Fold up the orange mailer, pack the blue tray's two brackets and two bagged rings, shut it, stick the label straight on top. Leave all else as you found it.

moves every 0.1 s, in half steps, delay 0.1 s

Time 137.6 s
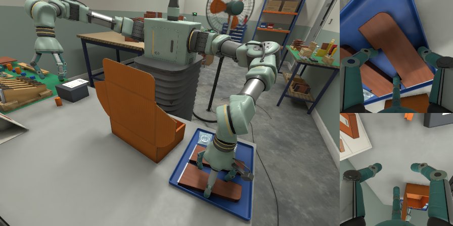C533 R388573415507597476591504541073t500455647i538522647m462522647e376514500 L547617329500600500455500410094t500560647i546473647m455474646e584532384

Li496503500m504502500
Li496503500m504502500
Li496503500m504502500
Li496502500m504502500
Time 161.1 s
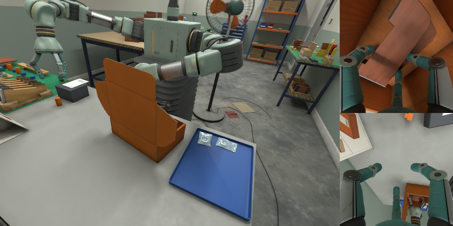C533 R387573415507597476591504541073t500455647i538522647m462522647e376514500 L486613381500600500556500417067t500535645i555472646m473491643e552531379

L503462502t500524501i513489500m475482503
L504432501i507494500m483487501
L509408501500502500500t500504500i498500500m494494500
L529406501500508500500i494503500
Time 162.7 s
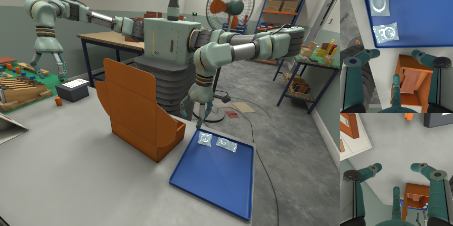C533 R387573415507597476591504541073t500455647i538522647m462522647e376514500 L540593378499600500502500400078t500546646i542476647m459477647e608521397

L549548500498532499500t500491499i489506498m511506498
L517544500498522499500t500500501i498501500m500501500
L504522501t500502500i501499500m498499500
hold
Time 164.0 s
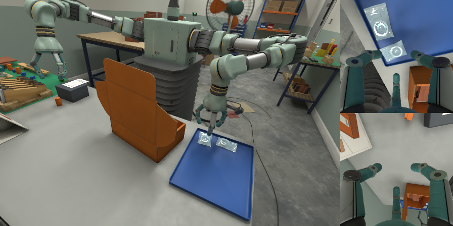C533 R387573415507597476591504541073t500455647i538522647m462522647e376514500 L552600378500600500481500402072t500544646i538478646m462478646e617526403

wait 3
L499510504
L501526506501502498500e497520493
L503552507501504498500e493530490
R500498503 L505568506e493534490
L504570505500504500500
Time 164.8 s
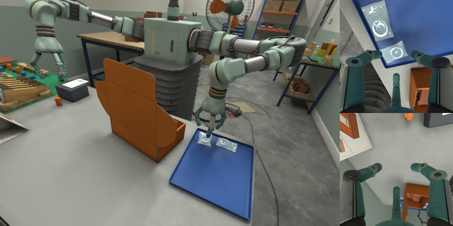C533 R387573415507597476591504541073t500455647i538522647m462522647e376514500 L552605378501600500479500402072t500544646i538478646m462478646e616529402

L501560506
L500542503
L500526503
L500512503
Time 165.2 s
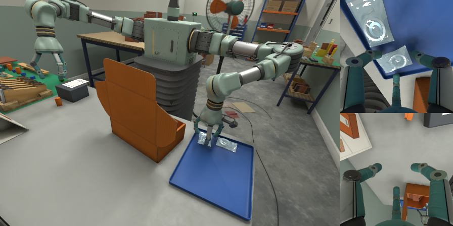C533 R388573415507597476591504541073t500455647i538522647m462522647e376514500 L553617379501600500478501402072t500544646i538478646m462478646e615533401

hold
Lm498499501
Lt500496501i497502501m503502501
Lt500488501i490506501m510506501
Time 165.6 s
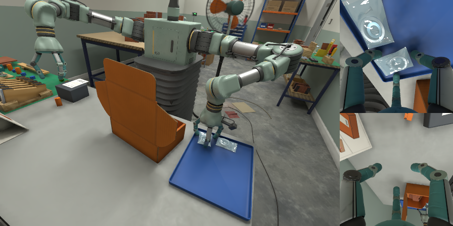C533 R387573415507597476591504541073t500455647i538522647m462522647e376514500 L553618379500600500478500403071t500544646i538478646m463479646e615534400

Lt500488500
L502502501t500487500i489506500m511506500
Lt500489500i488506500m511506500
Lt500494500i490505500m505503500
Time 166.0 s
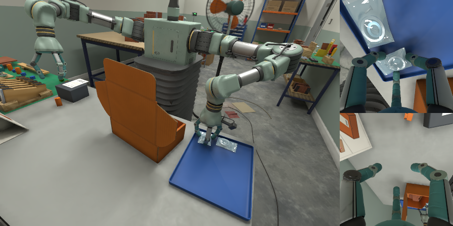C533 R387573415507597476591504541073t500455647i538522647m462522647e376515500 L552618379501600500478500403047t500530647i529483647m473484647e615534400

Lt500495499i494503499m505503499
Lm503502499
Lt500494498i493504497m507504497
Lt500492497i491505496m510506496
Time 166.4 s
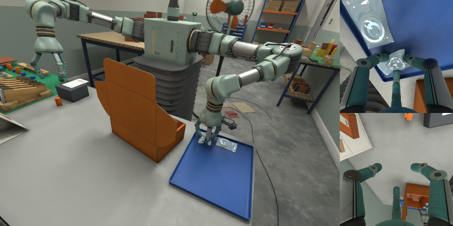C533 R387573415507597476591504541073t500455647i538522647m462522647e376515500 L553618379501600500478500403037t500525647i523486647m477486646e615534400

hold
Lm506503498
hold
Lt500497500i497502500
Lm502502500
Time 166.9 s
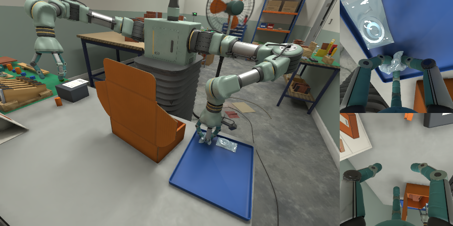C533 R387573415507597476591504541073t500455647i538522647m462522647e376514500 L553618379501600500478500403022t500519644i516490644m484491644e615534400

Lm502502500
Li499501500m501501500
Lt500499500m500500501
Lt500500501i501499501m499499501
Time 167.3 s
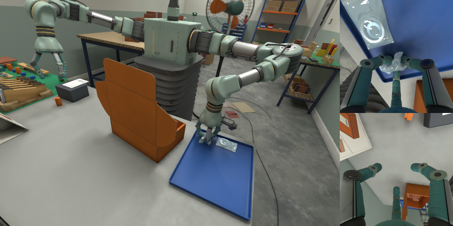C533 R387573415507597476591504541073t500455647i538522647m462522647e376514500 L553618379501600500478500402019t500518645i515491644m485491644e615534400

Lt500501501i502499501m499499501
Lm499499501
hold
hold
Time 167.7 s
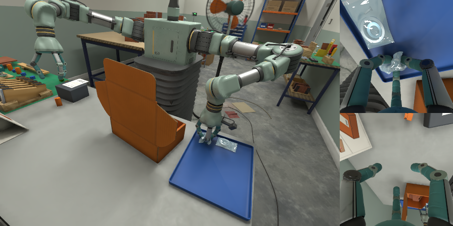C533 R387573415507597476591504541073t500455647i538522647m462522647e376514500 L553618379501600500478500402022t500518645i517490645m484490645e615534400

L499494502t500497499i496502498m504502498
L499484502t500495499i494503498m506503498
L499468502i494503498
L500454503i495503498m504503498
L500446503t500497499m504503499
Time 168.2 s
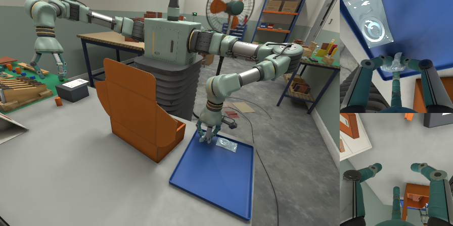C533 R387573415507597476591504541073t500455647i538522647m462522647e376515500 L553616379501600500478500402015t500515645i514492644m487492644e615533401

L500444503i498502499m502502499
L500454500t500499500i500500501m501501500
L500468500i501500501m499500500
Lt500501500i501499501m499499501
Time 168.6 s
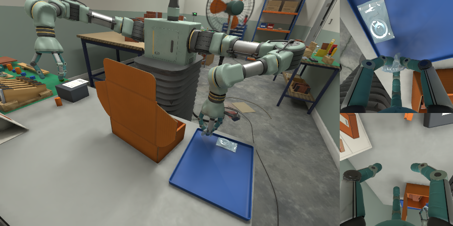C533 R388573415507597476591504541073t500455647i538522647m462522647e376514500 L553607379500600500478500402012t500514645i513493644m488493644e617531402

L500492503m498499501
Lt500501501i501499501
L500496503i501499501
Lm499499501
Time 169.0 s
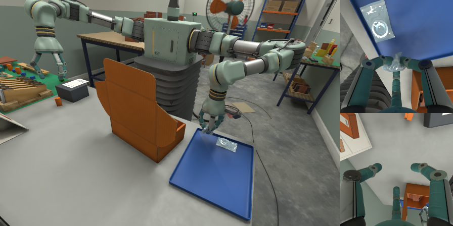C533 R387573415507597476591504541073t500455647i538522647m462522647e376514500 L553605379501600500478500403016t500516646i514492645m486492645e617531403

Li501500500
hold
hold
hold
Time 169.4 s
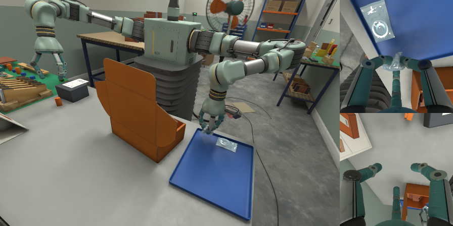C533 R387573415507597476591504541073t500455647i538522647m462522647e376514500 L553605379501600500478500402018t500516646i515491646m485491646e617531403

hold
hold
L499474502
L498450503500498500500
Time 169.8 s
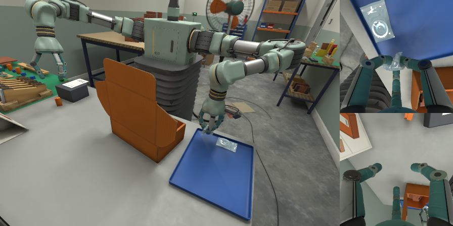C533 R387573415507597476591504541073t500455647i538522647m462522647e376514500 L553605379501600500478500402018t500516646i516491646m485491646e617531403

L488424503
L470418508500496500500e476460485
L435438512500496500500
L402464516500494500500
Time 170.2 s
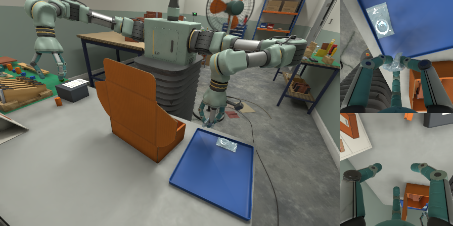C533 R388573415507597476591504541073t500455647i538522647m462522647e376514500 L551595379500600500479500402018t500516646i516491646m485491646e616527402

L380488520
L372496521500496500500
L370498523500496500500
L371498526
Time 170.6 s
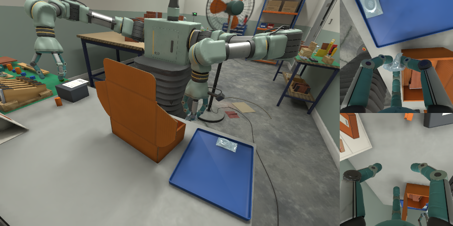C533 R387573415507597476591504541073t500455647i538522647m462522647e376515500 L528591382501600500482500402018t500516646i516491646m485491646e594520389

L372498524500496503500
L370498523500496503500
L372498521500494503500e367492473
L373500522e366496481
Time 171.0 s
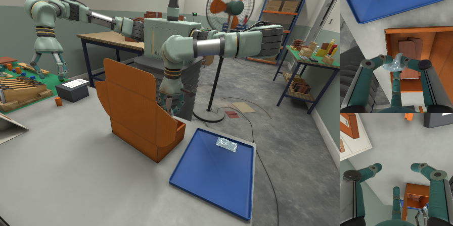C533 R387573415507597476591504541073t500455647i538522647m462522647e376514500 L508591385501600500484500401018t500516646i516491646m485491646e577519383

L384506521500496500500
L403516519500496500500
L435536512
L465556507
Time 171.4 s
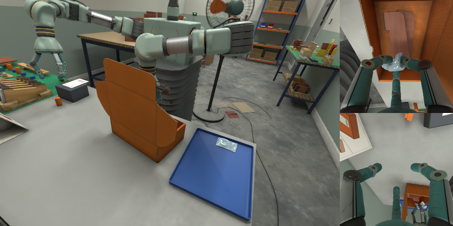C533 R387573415507597476591504541073t500455647i538522647m462522647e376514500 L487592389501600501487501401018t500516646i516491646m485491646e555519381

L488570503
L499570502
L503556502
L503538502
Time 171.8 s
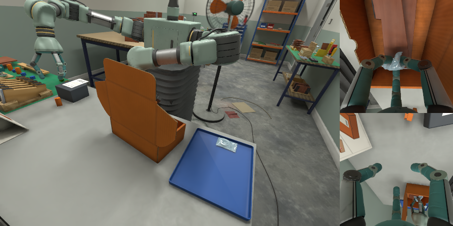C533 R387573415507597476591504541073t500455647i538522647m462522647e376514500 L482604390501600501488501401018t500516646i516491646m485491646e549527380

L502518501
L502506501
hold
hold
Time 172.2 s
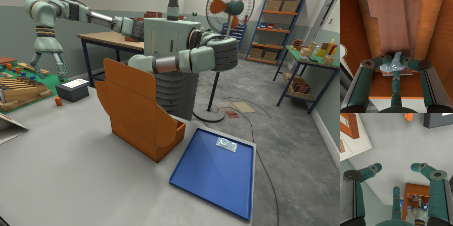C533 R387573415507597476591504541073t500455647i538522647m462522647e376514500 L482609390501600501488501401018t500516646i516491646m485491646e548530379

hold
hold
hold
L504498501
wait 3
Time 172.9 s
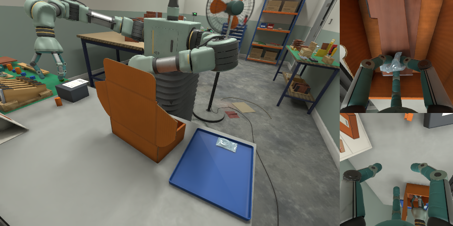C533 R387573415507597476591504541073t500455647i538522647m462522647e376514500 L482609390501600501488501401018t500516646i516491646m485491646e549530379

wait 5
Lt500504500i503498501m497499500
Lt500510500i508495501m492496500
Lt500514500i511494500m489494500
Lt500511500
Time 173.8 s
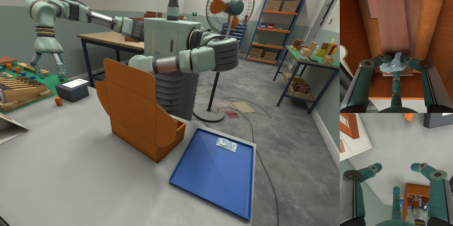C533 R387573415507597476591504541073t500455647i538522647m462522647e376514500 L482609390501600501488501401030t500523646i520488647m480489646e549530379

Li505497500
hold
Lm499499500
L502496501t500501500i501499500m498499500
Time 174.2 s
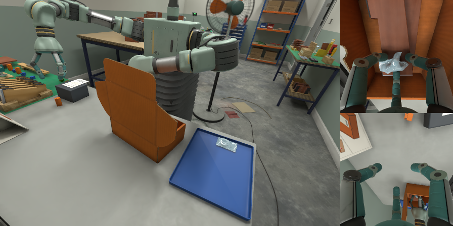C533 R387573415507597476591504541073t500455647i538522647m462522647e376514500 L482609390501600501488501401045t500531646i527485646m474485646e549530379

L502486501
L502470501t500504500i504498500m496498500
L504444501
L508426499t500504500i504498500m497498500
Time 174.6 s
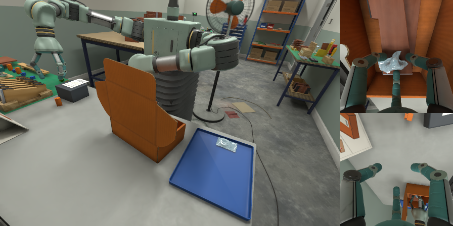C533 R387573415507597476591504541073t500455647i538522647m462522647e376514500 L482607390501600501488501401049t500533646i528484646m472484646e549529379

L528424495t500503500i503498500m497498500
L552438493500502500500t500504500i503498500m497498500
L585462487500504500500
L612480481500504500500t500503500i502499500m498499500
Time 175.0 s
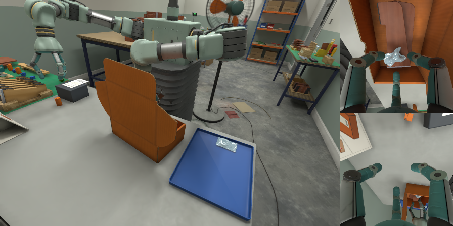C533 R387573415507597476591504541073t500455647i538522647m462522647e376514500 L486595389500600500487500401059t500538646i532481646m468481647e554521380

L628494479500504500500m498499500
L631496478500504500500i502499500m498499500
L630498480500504500500t500501500
L627498480500504500500t500501500i502499500m498499500
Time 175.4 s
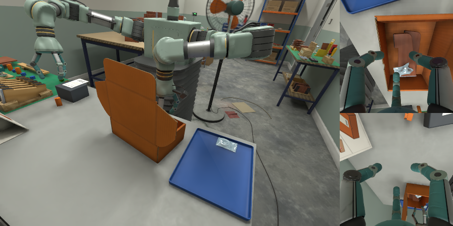C533 R387573415507597476591504541073t500455647i538522647m462522647e376514500 L507593385500600500485500401064t500540646i534480646m465480647e576520383

L627498480500504500500t500501500m499499500e617504547
L630498480501504498500t500502500m499499500
L630496480501504498500t500501500i501499500
L630498480500506497500
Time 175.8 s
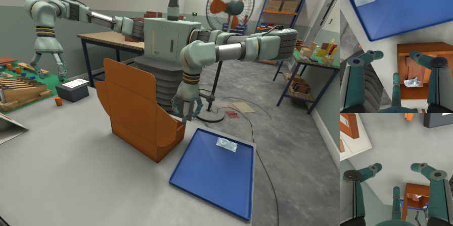C533 R387573415507597476591504541073t500455647i538522647m462522647e376514500 L530593381500600500482500402067t500542646i536479646m464479646e599521391

L627498480
L627500480498504499500t500501500i501499500m499499500
L623508482500504500500
L618520486500504500500
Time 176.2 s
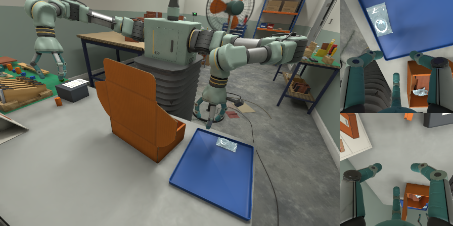C533 R388573415507597476591504541073t500455647i538522647m462522647e376514500 L553593377500600500480500402068t500542646i537479646m464479646e618527404

L599534492501504498500m499500500
L574540496500504497500
L542530500
hold
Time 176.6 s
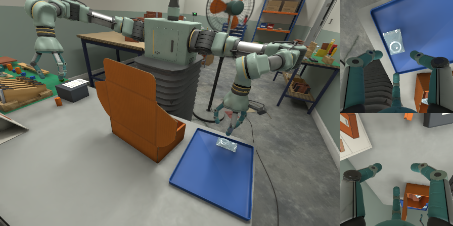C533 R388573415507597476591504541073t500455647i538522647m462522647e376514500 L571598375500600501477501403070t500543646i537478646m463479646e629535415

L503500502
hold
hold
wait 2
L498496503
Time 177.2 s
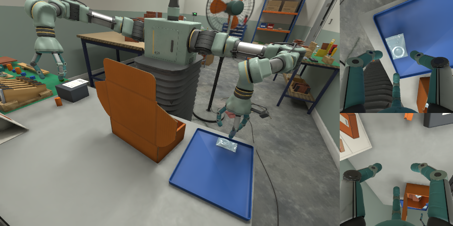C533 R388573415507597476591504541073t500455647i538522647m462522647e376514500 L574600375501600501477501403070t500543646i537478646m463479646e630536417

hold
L498496503
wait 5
L499498502500502500500t500501500i501500500m499499500
L500502500t500503500i503499500m497498500
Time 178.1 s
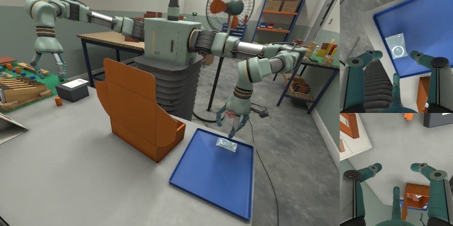C533 R388573415507597476591504541073t500455647i538522647m462522647e376514500 L573600375501600501477501403070t500543646i537478646m463479646e630536416

L501508498500506500500t500503500
L502512497499508502500t500504500i504498500m497498500
L501516496499510502500t500504500i503498500m497498500
L501516496500512500500t500504500i503498500m497498500
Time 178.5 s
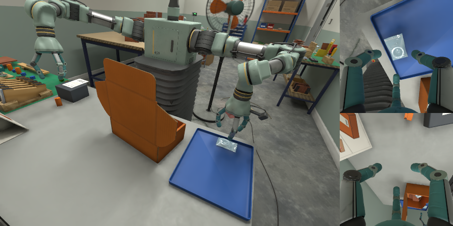C533 R388573415507597476591504541073t500455647i538522647m462522647e376514500 L573602375500600500473500404077t500547646i540477646m460477646e630536416

L499518494500512500500t500504500i503498500m496498500
L500518493500512500500t500503500i504498500
L502518494500512500500t500504500i504498500m496498500
L501518496500512500500i503498500
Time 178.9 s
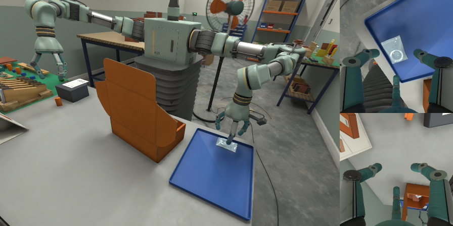C533 R388573415507597476591504541073t500455647i538522647m462522647e376514500 L573606373500600501466501406086t500551646i544475646m456475646e629536415

L501518496500512500500t500504500i504498500m496498500
L501518496500510500500t500503500i503498500m497498500
L501520496498510499500t500504500i504498500m496498500
L501524496497508500500t500503500i503498500
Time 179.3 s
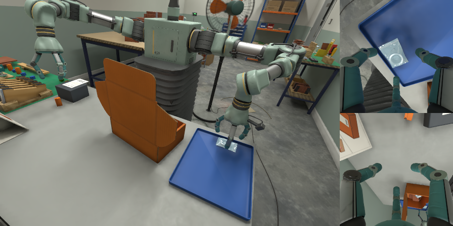C533 R388573415507597476591504541073t500455647i538522647m462522647e376514500 L574610372500600501459501409095t500555646i548472646m452472647e628536414

L500530497499506502500m498499500
L500534500500504500500
L500530500500502500500
L500522503
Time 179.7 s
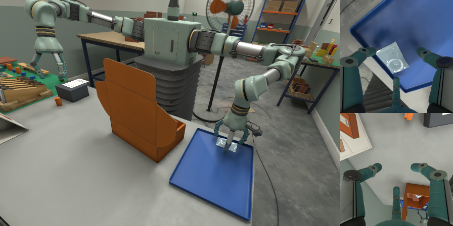C533 R388573415507597476591504541073t500455647i538522647m462522647e376514500 L574617371501600501456501410100t500558646i550471646m450471647e626536412

L500510503
hold
L500500503
Lt500490500i492504500m508504500
Lt500487500i489506500m511506500
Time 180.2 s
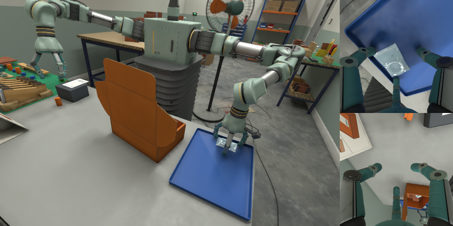C533 R387573415507597476591504541073t500455647i538522647m462522647e376514500 L573618371500600501456501410100t500558646i551471646m450471646e626536412

Li489506500m511506500
Lt500492500i489506500m511506500
Lt500489500i489506500m510506500
Lt500489500i490506500m510506500
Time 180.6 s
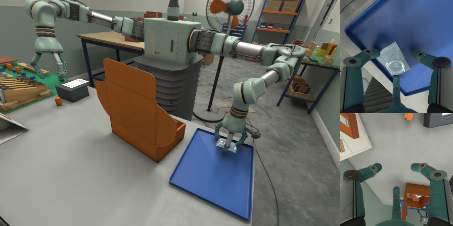C533 R387573415507597476591504541073t500455647i538522647m462522647e376514500 L573618371500600501456501410077t500545646i541476646m459477646e626536412

Lt500488500i490506500m510506500
Lt500488500i490506500m510506500
Lt500493500i490506500m510506500
Lt500495500i491505500m509505500
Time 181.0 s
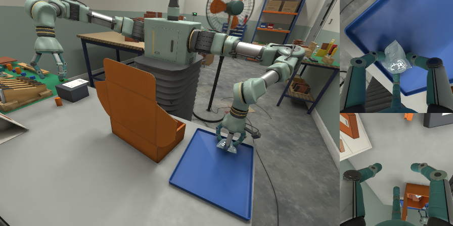C533 R387573415507597476591504541073t500455647i538522647m462522647e376514500 L573618371500600500456500410051t500531647i530483647m470483647e626536412

Lt500496500i495502500m505502500
Lt500499500i499500500m501500500
Lt500495498i495503498m505503498
Lt500492497i491505496m509505496
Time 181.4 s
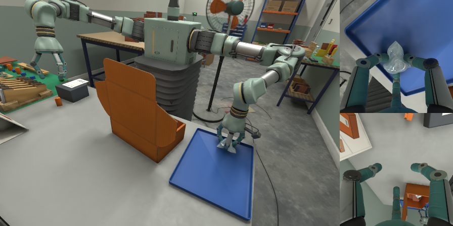C533 R387573415507597476591504541073t500455647i538522647m462522647e376514500 L573618371500600500456500410039t500527647i524486647m476486647e626536412

Li491505497m509505497
hold
hold
Lt500498500
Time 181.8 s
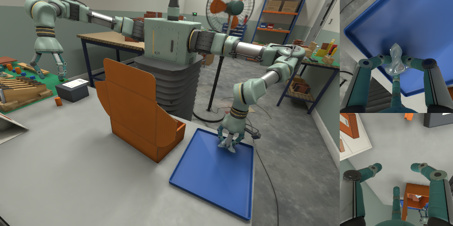C533 R388573415507597476591504541073t500455647i538522647m462522647e376514500 L574618371500600500456500410023t500520644i516490644m483490644e626536412

Lt500499501i500500501m500500501
Lt500501501i502499501m499499501
Lt500501501i502499501m498499501
Li502499501
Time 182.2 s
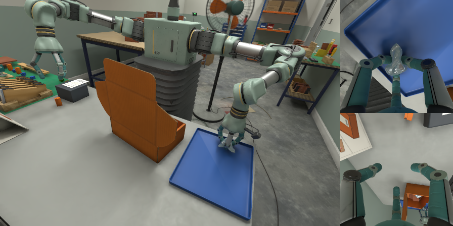C533 R388573415507597476591504541073t500455647i538522647m462522647e376514500 L574618371500600500456500410022t500519645i516490644m483490645e626536412

Lt500501501m498500501
Lt500502501i501499501m499500501
Lt500503501i502499501m498499501
Lt500502501
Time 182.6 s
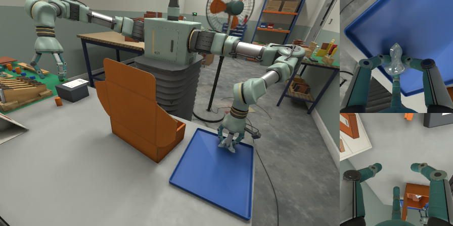C533 R387573415507597476591504541073t500455647i538522647m462522647e376514500 L574618371500600500456500410025t500519645i518489645m482489645e626536412

hold
hold
hold
hold
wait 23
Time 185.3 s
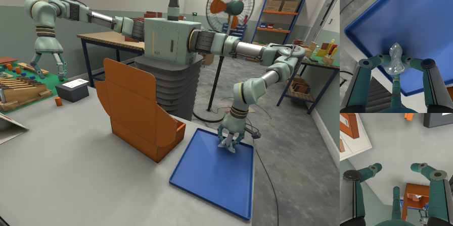C533 R387573415507597476591504541073t500455647i538522647m462522647e376514500 L574618371500600500456500410027t500520646i519489646m481489646e626536412

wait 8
L500494503t500500501i499501500m501501500
L500484503t500497499i495503498m505503498
L500468500t500495498i493504497m507504497
L499454502t500494498i493504497m507504497
L499446502t500496499
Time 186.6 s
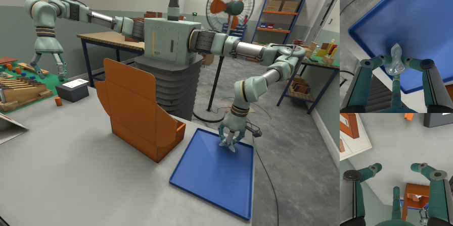C533 R388573415507597476591504541073t500455647i538522647m462522647e376514500 L574615371500600500456501410018t500517645i515492644m485491644e627536413

L500444503
L500454503t500498500m503502500
L500468503i498501500
L499482502t500498500
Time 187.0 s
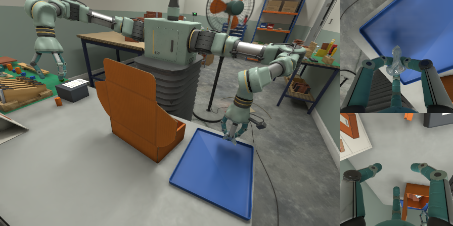C533 R388573415507597476591504541073t500455647i538522647m462522647e376514500 L574606371500600500456500410012t500515645i512493643m488493644e628536414

Lt500497499i498502500
Lt500499500i499501501
Li500500501m499500501
Lt500501501i501499501m498499501
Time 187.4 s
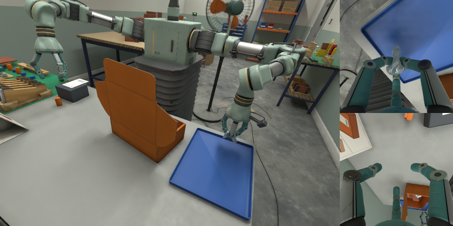C533 R388573415507597476591504541073t500455647i538522647m462522647e376514500 L574605371500600500456500410010t500514645i511494644m489493644e628535414

Li501499501
Li502499501m499499501
hold
hold
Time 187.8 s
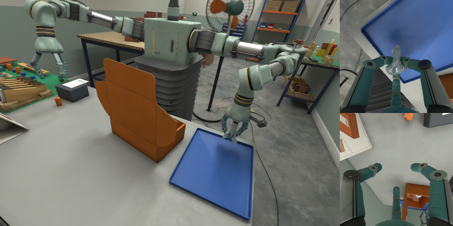C533 R388573415507597476591504541073t500455647i538522647m462522647e376514500 L574605371500600500456501410014t500515646i513492646m487492646e628535414

hold
Lt500501500m499500500
L496492502
L485480504500498500500i501500500
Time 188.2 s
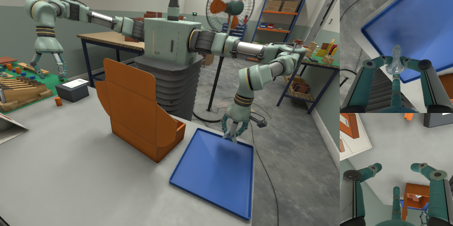C533 R388573415507597476591504541073t500455647i538522647m462522647e376514500 L574605371500600500456501410016t500515646i514492646m486492646e628535414

L469460505500494500500
L448436507500490500500
L427426509500488500500
L405434509500486500500
